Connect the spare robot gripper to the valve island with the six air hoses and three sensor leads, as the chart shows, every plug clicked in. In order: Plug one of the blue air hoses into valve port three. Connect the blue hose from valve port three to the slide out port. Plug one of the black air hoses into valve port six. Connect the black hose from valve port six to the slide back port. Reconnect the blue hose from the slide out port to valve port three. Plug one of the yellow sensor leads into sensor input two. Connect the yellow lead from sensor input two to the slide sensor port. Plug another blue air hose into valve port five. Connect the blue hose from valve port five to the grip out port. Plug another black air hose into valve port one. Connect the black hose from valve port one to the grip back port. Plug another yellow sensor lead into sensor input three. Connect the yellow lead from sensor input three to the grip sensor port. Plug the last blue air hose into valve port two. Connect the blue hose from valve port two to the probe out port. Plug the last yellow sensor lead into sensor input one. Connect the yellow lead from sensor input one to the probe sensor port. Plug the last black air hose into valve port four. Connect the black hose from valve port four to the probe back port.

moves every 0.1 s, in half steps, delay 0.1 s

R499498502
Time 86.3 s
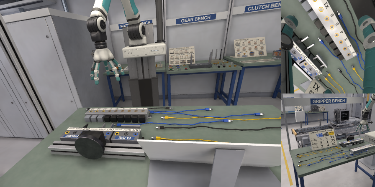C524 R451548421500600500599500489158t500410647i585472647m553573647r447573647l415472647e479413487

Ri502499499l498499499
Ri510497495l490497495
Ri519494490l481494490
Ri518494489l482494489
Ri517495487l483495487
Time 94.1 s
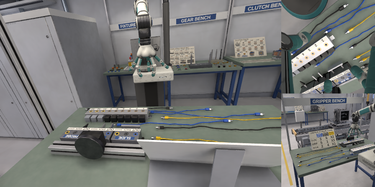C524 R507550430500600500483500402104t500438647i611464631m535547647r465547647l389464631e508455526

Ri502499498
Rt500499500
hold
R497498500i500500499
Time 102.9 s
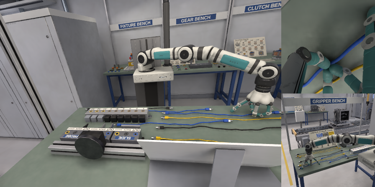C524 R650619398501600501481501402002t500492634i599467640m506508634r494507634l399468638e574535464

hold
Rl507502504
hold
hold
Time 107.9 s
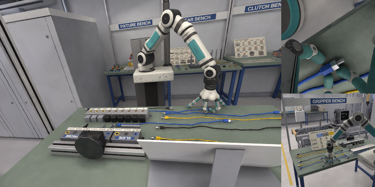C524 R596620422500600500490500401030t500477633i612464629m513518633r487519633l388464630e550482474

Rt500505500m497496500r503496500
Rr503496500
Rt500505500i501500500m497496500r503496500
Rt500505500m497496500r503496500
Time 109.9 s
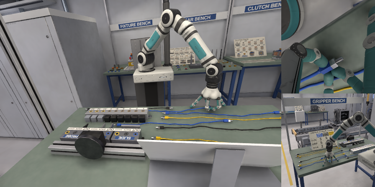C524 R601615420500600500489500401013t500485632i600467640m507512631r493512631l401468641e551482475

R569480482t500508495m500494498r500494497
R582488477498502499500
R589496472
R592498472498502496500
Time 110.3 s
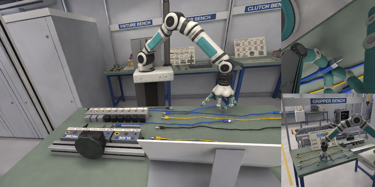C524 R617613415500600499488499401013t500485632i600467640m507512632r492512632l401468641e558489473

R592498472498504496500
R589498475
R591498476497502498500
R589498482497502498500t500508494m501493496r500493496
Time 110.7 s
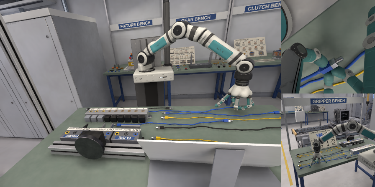C524 R637614409502600498486498401013t500485632i600468640m507512632r492512632l401468641e568504470

R584500491498504496500
R578502499
R575502504498502496500
R561506506497502498500
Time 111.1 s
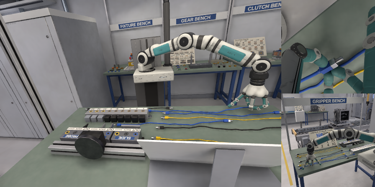C524 R655614408503600497484498401013t500485632i600468640m508512632r492512632l401468641e576521470

R546510505
R528510503
R513510502
hold
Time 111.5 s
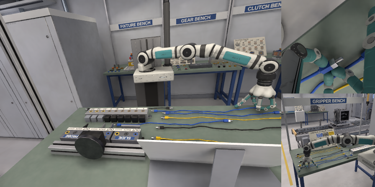C524 R662617408503600497483497401013t500485632i600468640m508512632r492512632l401468641e579535470

Rm502493497r499493497
hold
hold
hold
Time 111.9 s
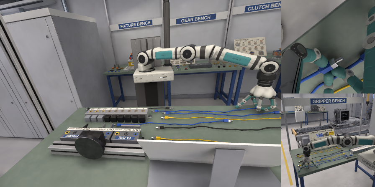C524 R662617408504600496483497401013t500485632i600468640m508512632r492512632l401468641e579535470

Rt500505496m501496498r500496498
Rt500501500m500499500r500499500l499500500
Rt500499500m500501500r500501500
Rm501501500r499501500
Rt500499499
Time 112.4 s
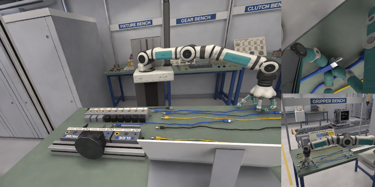C524 R662617408504600496483497401015t500484632i600468640m508513632r492513632l401468640e579535470

Rt500498500m501501500r499501500l502500501
Rt500495500m503504500r497504500
Rt500493500i506498495m505507500r495506500l494498495
Rt500494500i509497493l491497493
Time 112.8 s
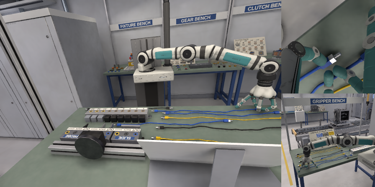C524 R662617408504600496483497401024t500479632i601467639m511516632r489516632l401467640e579535470

Ri507498495r497503500l488496490
Rr498502500l491497493
Ri505498496
R496494502i506498495m501500500
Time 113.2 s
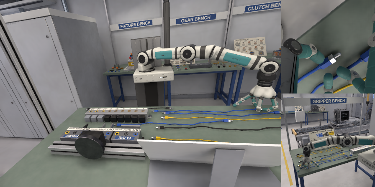C524 R662617408504600496483497401032t500476632i608465634m514520632r486520632l388463630e579535470

R495484504l499500499
R489470504
R472452507
R453442509
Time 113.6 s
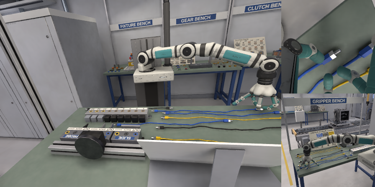C524 R660612408504600496483497401033t500476632i612464630m514520632r486520632l387463629e578526470

R436436512
R421438515502500501500
R405444516
R394456518
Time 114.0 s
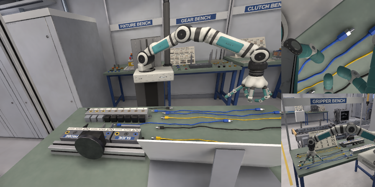C524 R644599411504600496483497401033t500476632i612463629m514520632r486520632l387463629e568499474

R383474519
R376488522503500502500
R372500521
R372504521
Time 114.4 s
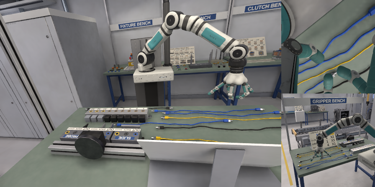C524 R618596415504600498483498401033t500476632i612463629m514520632r486520632l387463629e553481478

R370506522500500503500
R370506522
R370506519502500504500
R370506519
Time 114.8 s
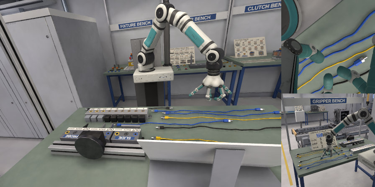C524 R590598419503600498483498401033t500476632i612463629m514520632r486520632l387463629e540471483

R372506521
R372506521
R372506521
R372506521500500503500
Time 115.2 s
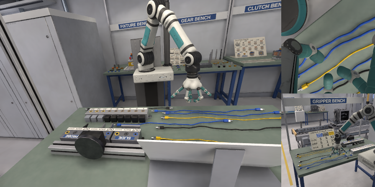C524 R563600423502600498483499401033t500476632i612463629m514520632r486520632l387463629e527464487

R372506521502502504500
R370506519
R370506519
R373506519500500503500
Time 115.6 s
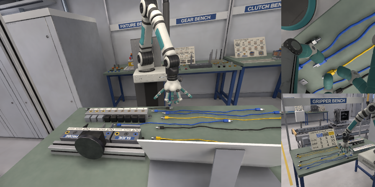C524 R535602427502600499483499401033t500476632i612463629m514520632r486520632l387463629e517461491

R383506519
R397504517
R423504512500500503500
R452502507
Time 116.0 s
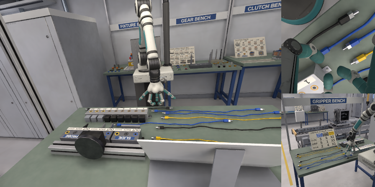C524 R513603431501600500483500401033t500476632i612463629m514520632r486520632l387463629e510460494

R478500503
hold
hold
hold
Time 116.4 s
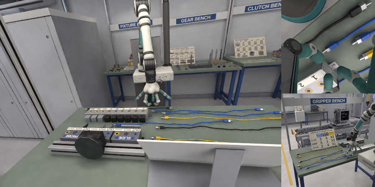C524 R511603431500600500483500401033t500476632i612463629m514520632r486520632l387463629e509460494

hold
hold
R500500500
hold
hold
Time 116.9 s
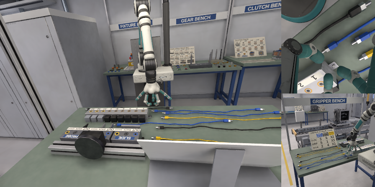C524 R511603431500600500483500401033t500476632i612463629m514520632r486520632l387463629e509460493

R499502502500498500500
R506518502500486500500
R513538502500474500500
R516554502500470500500
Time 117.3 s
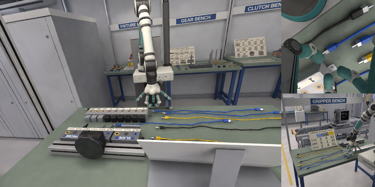C524 R512608431500600500493500400033t500476632i612463629m514520632r486520632l387463629e510461489

R516560502500470500500
R509550502498482499500
R502534501498494499500
R499520502
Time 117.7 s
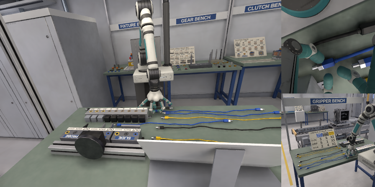C524 R515619431500600500507500400033t500476632i612463629m514520632r486520632l387463629e511466480

R499512502
R499504502
hold
Rt500502500m499499500r501499500
Rt500505500m497497500r502496500
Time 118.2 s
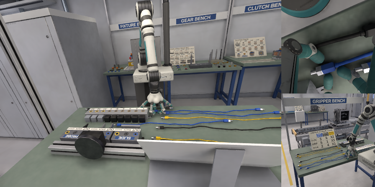C524 R515620431500600500507500400033t500476632i612463629m514519632r486520632l387463629e511467478

hold
Rt500504500m498496500r503496500
Rt500504500m498496500r503496500
Rt500504500m498496500r503496500
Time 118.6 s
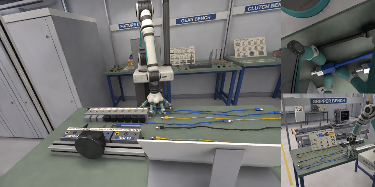C524 R515620431500600500507500400023t500481632i612463629m512516632r488516632l387463629e511467478

Rt500504500m497496500r503496500
R499500502t500499500m500501500r503496500
Rr503496500
Rt500502499m499498499r501499499
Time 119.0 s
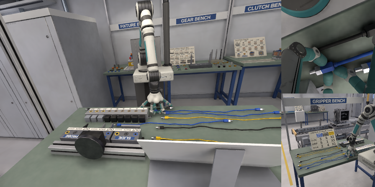C524 R515620431500600500507500400018t500482633i612463629m511515633r492512633l387463629e511467478

Rt500506497i498501502m497495497r502498497l503501503
Rt500509495i495502505m495493495r503496495l506502505
Rt500509494i494502505m495493495r504494495l506502505
Rt500507495i494502505m496494496r503495496l506502505
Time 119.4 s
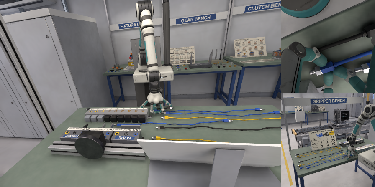C524 R515620431500600500507500400015t500484632i610465632m510514632r492511632l391465633e511467478

Rt500508495i494502505l506502505
Ri494502505l506502505
Ri494502505m496494495l506502505
Rt500509494i493502505m495492495r504494495l506502505
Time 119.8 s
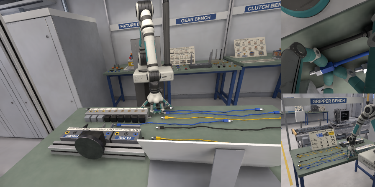C524 R515620431500600500507500400015t500484632i607466635m509514632r493511632l393465635e511467478

R499496502t500510493i493502505m494491494r505492494
R497488500t500511492m494491493l507502505
R497472500498504496500i494502504
R498454499497508490500t500509494i494502504m495492494r504493495
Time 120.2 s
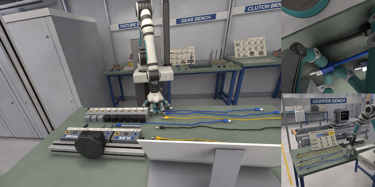C524 R515617431501600500506500400014t500485632i600467639m509513632r493511632l400467640e511465481

R498442493498516483500t500507495i494502504m496493495r503495496l503501502
R497438488498522479500l504501502
R496454479499524474500t500508494r504494495
R497476475501520476500l503501501
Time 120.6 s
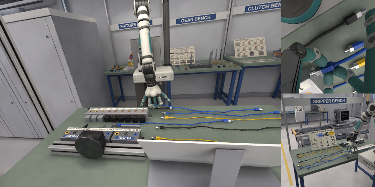C524 R515606428515599497491499400014t500484632i595469643m509513632r493511632l404469642e507461490

R494502478500514483500t500509493m495492494l504501502
R494518485500510490500l504502502
R495520494l505502502
R496514499
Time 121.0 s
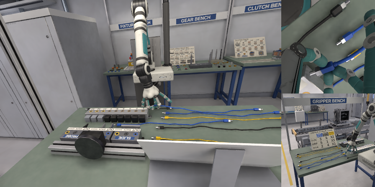C524 R514608424524597496483500401014t500484632i595469643m509513632r493511632l409470644e505464485

hold
R498500503
hold
hold
R493508500
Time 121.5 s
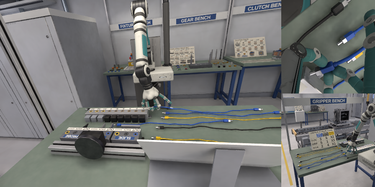C524 R514609424524597496483500401014t500484632i595469643m509513632r493511632l411471645e505464484

R485514496
R478510499
R475504503
R482498504
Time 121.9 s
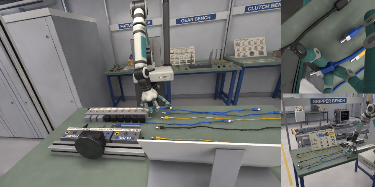C524 R511611424524597496483500401014t500484632i595469643m509513632r493511632l411471645e503465482

R489494502
R490490500t500511492m492491492r502492494
R489488502r502492495
R490486500m496492494
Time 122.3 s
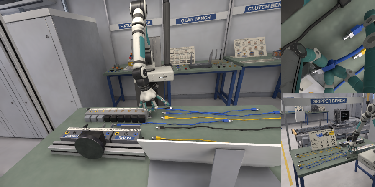C524 R510610424524597496483500401012t500484632i595469643m507513631r495511631l411471645e502465483

R487486500t500511491
R487486500
R486486502
R484486501
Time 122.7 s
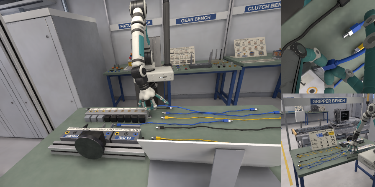C524 R509608424524597496483500401012t500484633i595469643m507512632r495511631l411471645e502464484

R483488500m497493495r501491494
R481490498
R483494500m496493493r500490494
R489496502
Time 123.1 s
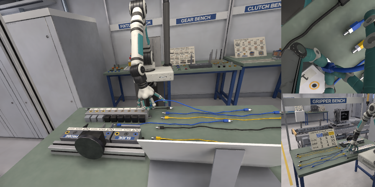C524 R506606424524597496483500402012t500485632i595469643m508511631r495512632l411471645e501463486

hold
Rm497495496r500488493
hold
hold
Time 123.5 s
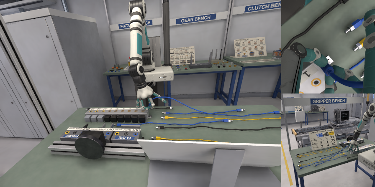C524 R506606424524597496483500401012t500484632i595469643m507510630r494512632l411471645e501463486

R499496502
R502492501
R502480501498502499500t500511491m498496497r500487492
R499466502497506498500
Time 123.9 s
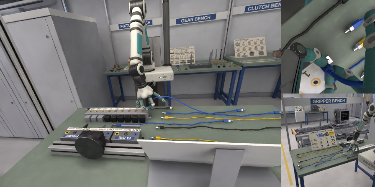C524 R506605424524597496483500401012t500485632i595469643m507510630r494512632l411471645e502462487

R483456502495514494500t500510492m499497498r500489493
R463454502494520491500t500508493m500498499r499491494
R440462503492528487500t500508494
R424474500490536483500m500497499r500491495
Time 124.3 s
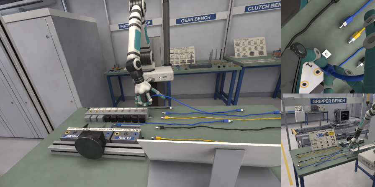C524 R501596424528595489471497404012t500485632i595469643m507511631r492511632l411471645e500459496

R411488498490538480500
R406500499491536478500
R413510499492532481500
R427516500493528482500
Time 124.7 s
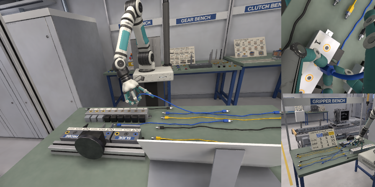C524 R483595423537589474446498416013t500484632i595469643m507512632r491511631l411471645e491461495

R448518499496518489500
R467520500498510493500
R484516501
R493512502
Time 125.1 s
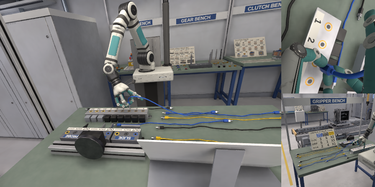C524 R473599423541585467436500423013t500484632i595469643m507511632r491511631l411471645e484464491

hold
Rm501496498r502492495
hold
hold
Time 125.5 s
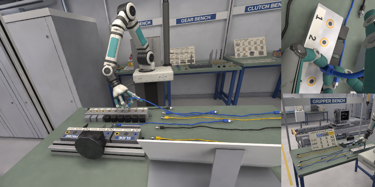C524 R472600423540585467436500423013t500484632i595469643m507511632r491511631l411471645e484464491

hold
R502498497489500504500
R505500494482502507500
R505508496486502505500
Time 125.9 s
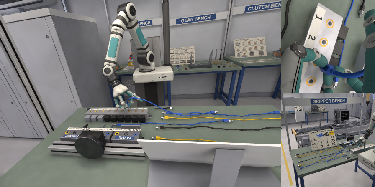C524 R473600422539584463436495423013t500485632i595469643m507511632r492511631l411471645e485464492

R502516501
R499514502
R499510502
R498504503
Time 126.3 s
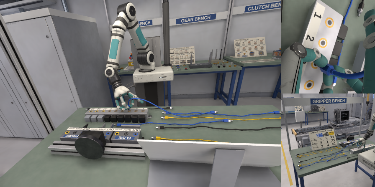C524 R473603421537583459436491424013t500485632i595469643m507511632r492511631l411470644e483465490

R498502503498498499500t500509493m501495497r502491495
R496502505t500508494m501496498r502492496
R495502504498500499500t500509493m501495498r502491495
Rt500510492m500494497r503490494
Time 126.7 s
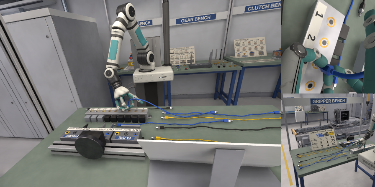C524 R473603422538583459436491423012t500485632i595469643m507511631r492511632l411471644e482465490

R498502503t500511491m499494496r503490493
R496502505502500504500
R494502505507500508500
R492502507509502512500m500494497r503489493
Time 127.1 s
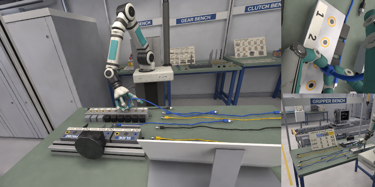C524 R472604422537584460436491423012t500485631i595469643m507511631r493511632l411471645e483465490

R492502507512502517500
R495502506516502519500
R495502504517502520500t500510494m495495495r504490493
R495502504519502524500
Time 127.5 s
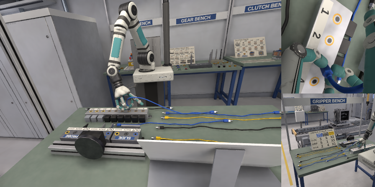C524 R472604423526591468436492424011t500485631i595469643m508507630r494512632l411471645e488463492

R496500502519502524500
R498500499512502517500
hold
hold
